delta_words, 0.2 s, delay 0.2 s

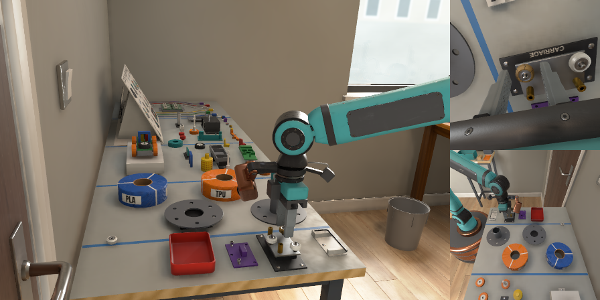R 155 451 789, 1 100 0, 21 0 -98, 40. Base. Camera 494, 1 32 95, 100 -4 0

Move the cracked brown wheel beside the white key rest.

R down 1 tipaway 0 close 23
